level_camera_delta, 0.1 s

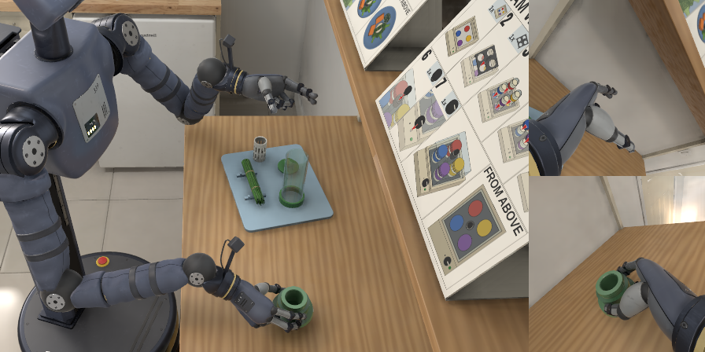R 130 1113 721, 76 53 38, 45 0 -89, 63, tips 15 13 125, 23 91 127, 6 91 125, -10 42 56, -22 42 51. L 123 832 1085, 57 4 -82, -82 -9 -57, 96, tips 15 12 123, 23 -106 124, 6 -106 125, -10 -40 66, -22 -39 60. Base. Camera 1175, 5 70 71, 100 -7 0

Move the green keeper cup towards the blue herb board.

R470499540500488500485t503540488i501487501m500474495r500500500l501500501 L499500500t500500500i500500500m500500500r499500501l500500500 B500500500
